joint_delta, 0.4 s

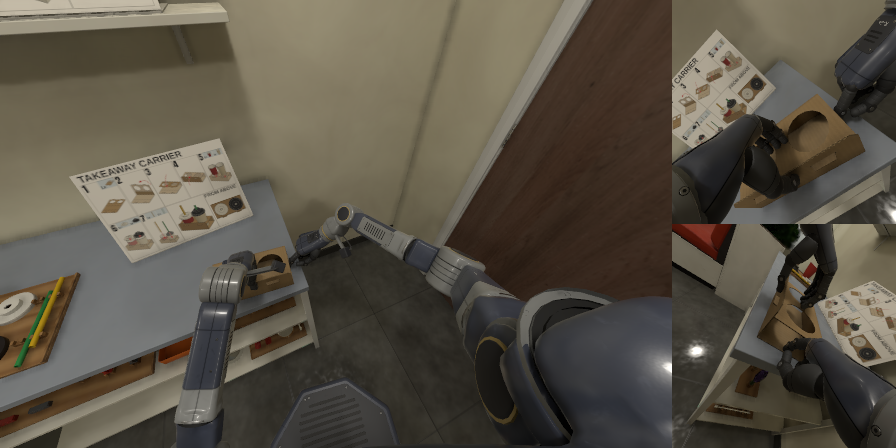R joints 25 51 -74 56 95 -60 -74, 526 -21 -2, 1 16 -99, 6 99 16, 0, tips 33 78 95, 29 110 121, 6 40 64, -10 37 59, -22 37 55. L joints 9 7 -26 110 -12 -77 21, 472 136 68, 7 1 -100, -99 -9 -7, 49, tips 15 -15 124, 21 -80 125, 4 -79 125, -12 -76 121, -28 -78 109. Torso joints 598. Base. Camera 105 -20 657, 64 -16 -75, -24 -97 0

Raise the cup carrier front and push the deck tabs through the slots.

R491504489493484503509500t500500501i500487504m500500500r500500500l500500500 L500502500495503492500502t500502500i500501500m500499500r500500500l500499500 T499 B500500500
